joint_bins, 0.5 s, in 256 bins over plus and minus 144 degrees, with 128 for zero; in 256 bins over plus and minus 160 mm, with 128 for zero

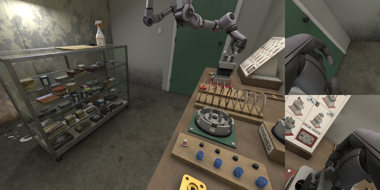R joints -1 2 85 -32 -66 65, 445 -370 1032, 0 -1 -100, 56 -83 1, 5, tips 15 35 123, 21 56 125, 5 55 125, -12 43 56, -28 40 51. L joints -5 14 126 10 -83 8, 431 315 1196, 0 0 -100, -100 0 0, 13, tips 15 -27 109, 23 -66 110, 5 -43 74, -11 -40 66, -27 -37 59. Torso joints 772. Base. Camera -475 -995 1143, 30 84 -46, 94 -33 1

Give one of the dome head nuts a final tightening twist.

129 127 127 126 126 131 0 128 128 128 128 128 128 128 128 128 128 128 128 128 128 128 128 128 128 128 128 128 35 128 128 128 128 128 128 128 128 128 128 128 128 128 128 128 128 128 128 128
